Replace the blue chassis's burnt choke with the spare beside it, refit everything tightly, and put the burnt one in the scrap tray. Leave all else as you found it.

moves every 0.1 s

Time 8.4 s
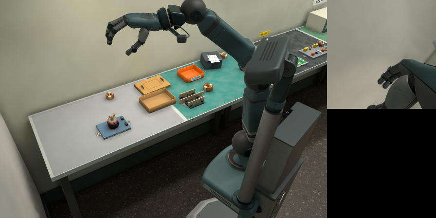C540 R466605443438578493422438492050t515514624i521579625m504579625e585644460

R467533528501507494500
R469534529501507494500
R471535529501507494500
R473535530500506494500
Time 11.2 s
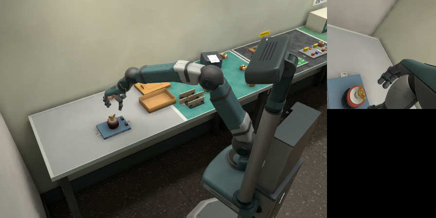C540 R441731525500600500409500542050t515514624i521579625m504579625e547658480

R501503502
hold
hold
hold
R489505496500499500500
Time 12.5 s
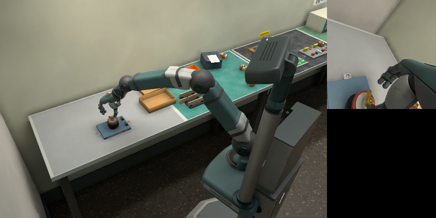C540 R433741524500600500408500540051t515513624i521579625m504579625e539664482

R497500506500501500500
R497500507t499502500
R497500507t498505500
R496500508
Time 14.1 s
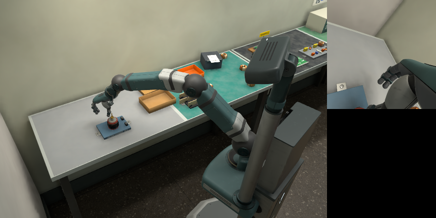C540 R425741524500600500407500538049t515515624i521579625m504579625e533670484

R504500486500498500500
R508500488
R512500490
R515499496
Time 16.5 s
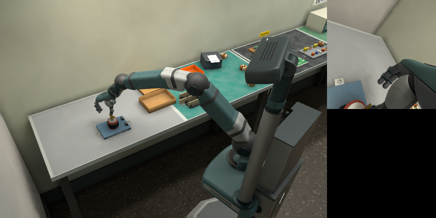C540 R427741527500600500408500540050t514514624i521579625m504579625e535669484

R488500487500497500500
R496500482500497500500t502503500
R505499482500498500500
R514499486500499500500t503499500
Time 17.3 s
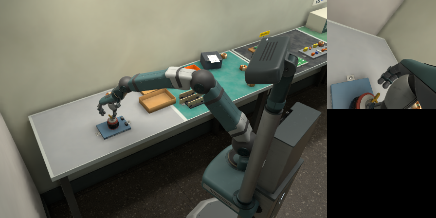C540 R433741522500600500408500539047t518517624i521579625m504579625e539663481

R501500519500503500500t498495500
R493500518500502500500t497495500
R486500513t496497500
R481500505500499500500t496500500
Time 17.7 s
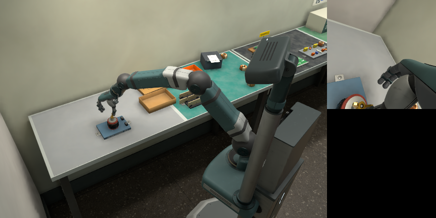C540 R430741528500600500409500541055t517509624i521579625m504579625e537667484

R482500494500498500500t496503500
R486500486500497500500t497505500
R493499482500497501500t500506500
R501500480500497501500t503505500
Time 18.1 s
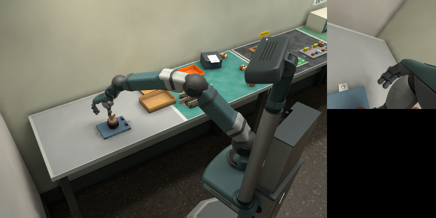C540 R425741522500600500407500537051t510513624i521579625m504579625e533670483

R510500483t505504500
R517500490t505502500
R519500500500501500500t505499501
R518500509500502500500
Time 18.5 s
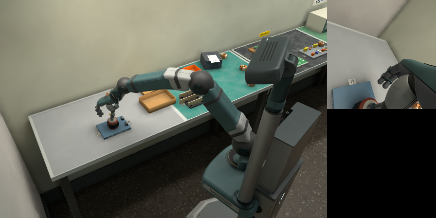C540 R432741520500600500407500537046t516518624i521579625m504579625e538664481

R512500516500503499500t501497501
R505500520500504500500
R496500519500503500500t498496500
R488500515t496497499
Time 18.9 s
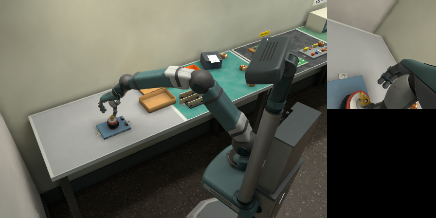C540 R432741527500600500409500541051t519513625i521579625m504579625e539665483

R482500507
R481500498500498500500t495502499
R484499489500497500500
R490500483500497500500t499506500
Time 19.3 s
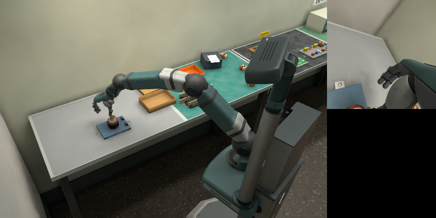C540 R425741525501600500408501539053t511511624i521579625m504579625e533670484

R498500481500497501500
R507500481t504505501
R515500488500499500500
R519500496500500500500t505500500
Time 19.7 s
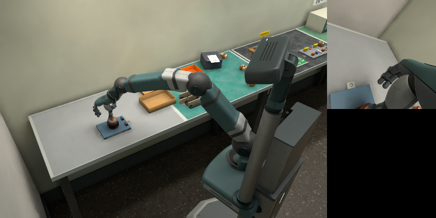C540 R429741519500600500407500536046t514518624i521579625m504579625e536666481

R518500505500502500500t503498500
R515499513500503500500
R508499519500504500500t500497500
R499500520t498496500
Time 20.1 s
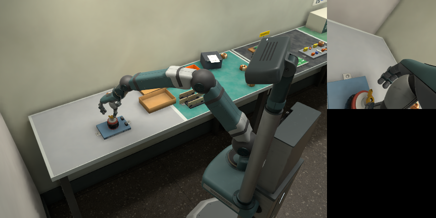C540 R434741524499600500408499540048t519516624i521579625m504579625e540663482

R491500517500502499500t496496500
R484500511t495498500
R481500502500499500500
R482500492501497501500t496503500
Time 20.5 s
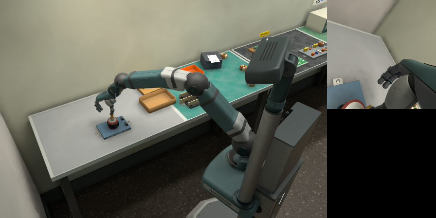C540 R427741527500600500408500540054t514510624i521579625m504579625e535669485

R488500485500497501500t498505500
R495500481500497500500
R504500481500497500500t503504500
R512500484t505503500
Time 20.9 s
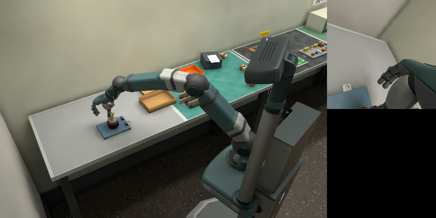C540 R426741520500600500407500536047t511517624i521579625m504579625e534668482

R518500492t505501500
R519500502500502500500t505499501
R516500511500503500500t503498501
R511500517500503500500t501497500
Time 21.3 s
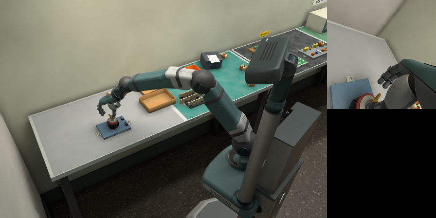C540 R433741522500600500408500539046t519518625i521579625m504579625e539663481

R503500519500503499500t499496500
R494500519500502500500t497496500
R486500514500501500500t495497500
R481500505
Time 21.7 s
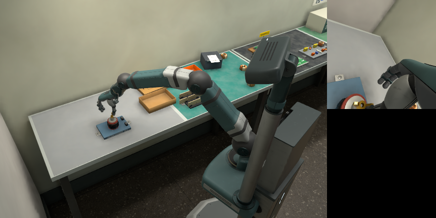C540 R430741528500600500409500541053t517510625i521579625m504579625e537667484

R481500495500498500500t495502500
R485500488500497500500
R492500483500497501500t499505500
R500500480500497501500t503505500
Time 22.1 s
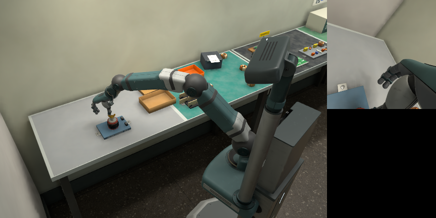C540 R425741523500600500407500537051t510513624i521579625m504579625e533670484

R509499482500498500500
R517499489t503501500
R519499499500501500500
R518500507500502500500
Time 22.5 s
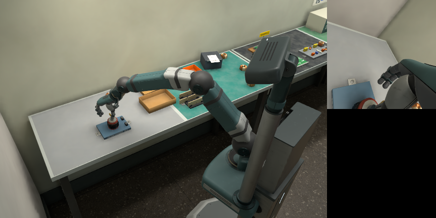C540 R431740519500600500407500537049t514515624i521579625m504579625e538664481

R512501512500503500500t501499500
R505500514
R499500512500502500500
R497500508
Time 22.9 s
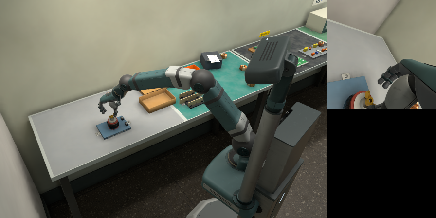C540 R433741524500600500408500540050t515514624i521579625m504579625e539664482

R501500502
R507500496
R509501490500499500500
R509502486500498499500
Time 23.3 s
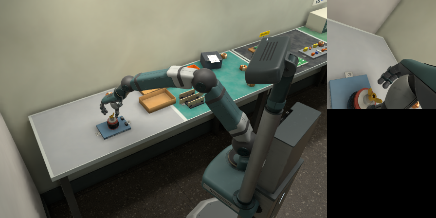C540 R436741522500600500408500539050t515514624i521579625m504579625e541662481

R507501489
R503500494500499500500
hold
R500500500
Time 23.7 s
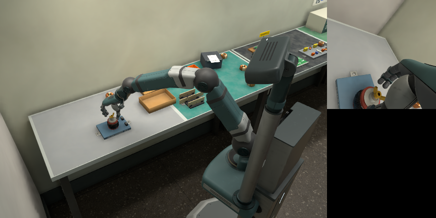C540 R437741520500600500408500538050t515514624i521579625m504579625e543661480

Rt500501500i500499500
Rt500505500i500495500m500496500
hold
Rt500505500i500495500m500496500
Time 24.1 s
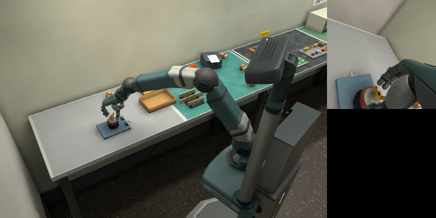C540 R437741520500600500408500538042t515518625i521575625m504576625e543661480

Rt500504500i500495500m500496501
Rt500504500i500495500m500496501
Rt500504500i500495500m500495500
Rt500504500i500495500m500494500
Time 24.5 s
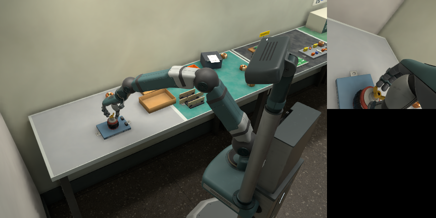C540 R437741520500600500408500538032t516522625i521569625m504571625e543661480

Rt500505500i500495500m500494500
Rt500505500i500495500m500495500
Rt500505500i500495500m500494500
Rt500505500i500495500m500494500
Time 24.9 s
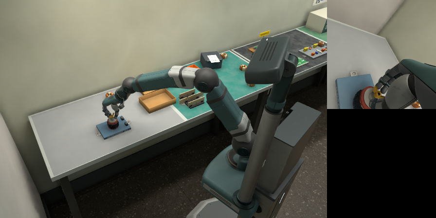C540 R437741520500600500408500538020t516528625i521563625m504564626e543661480

Rt499505500i500495500m500494500
Rt499505500i500495500m500494500
Rt500505500i500495500m500494500
Rt500505500i500494500m500494500
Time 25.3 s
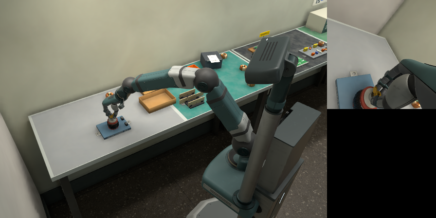C540 R437741520500600500408500538009t515534625i521558626m504557626e543661480

Rt500506500i500499500m500499500
Rt500503499i500497499m500498499
Rt501508497i499494497m500497498
Rt501512495i499490496m500494497
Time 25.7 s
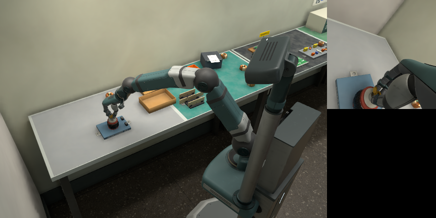C540 R437741520500600500408500538006t515535624i521556626m504557626e543661480

Rt501513495
Rt500508498i500494498m500496498
Rt500507498
hold
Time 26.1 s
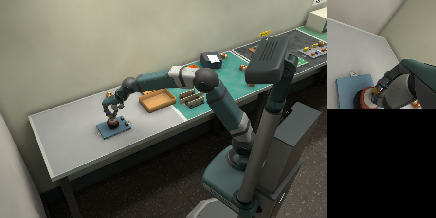C540 R437741520500600500408500538005t515536624i522556625m504556626e543661480

hold
R500497500
R500493500
R502485503500501500500
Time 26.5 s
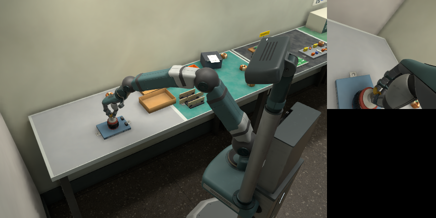C540 R437739520500600500408500538005t515536624i522556625m504556625e543660480

R504480509500502500500
R509485523500504500500
R514493538500507500500
R517499547500509500500
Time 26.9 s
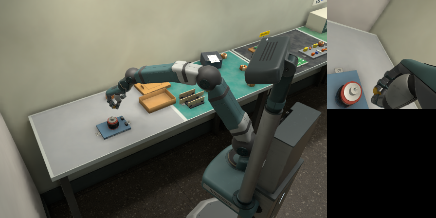C540 R442734532500600500411500546005t515536624i522556625m504556625e545660482

R518504548500509500500
R517513545500508500500
R516523541500507500500
R512534531501505500500
